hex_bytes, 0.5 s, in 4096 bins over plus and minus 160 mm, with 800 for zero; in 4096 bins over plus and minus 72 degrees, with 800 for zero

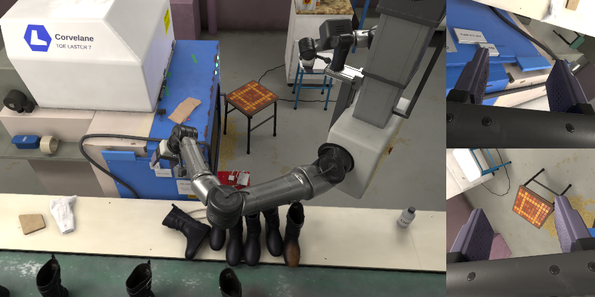R 437 1100 1586, 34 84 43, -29 53 -80, 70. L -253 1034 873, -56 83 2, -81 -54 -25, 65. Base. Camera 2217, -2 74 67, 100 2 0

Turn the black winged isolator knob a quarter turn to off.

71D8A8D5FB6E89E50341682A7C1B01640600CF04EF800800800
